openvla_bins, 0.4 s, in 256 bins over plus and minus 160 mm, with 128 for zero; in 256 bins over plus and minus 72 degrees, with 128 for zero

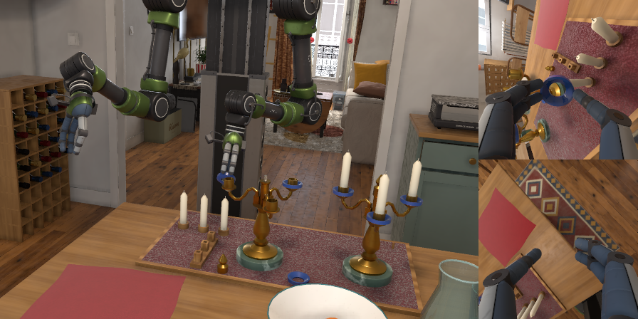R -453 -31 1292, -18 98 -3, -64 -9 76, 51, tips 0 -35 145, 12 33 146, -12 33 146. L -37 46 1380, -14 80 -58, -14 57 81, 46, tips 0 31 145, 12 -31 147, -12 -32 146. Base. Camera 632, 6 -95 -30

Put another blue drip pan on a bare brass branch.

128 128 128 128 128 128 103 128 128 128 128 128 128 128 128 128 131 120 105 142 82 136 62 128 128 128 128 128 128 128 128 128 128 128 128
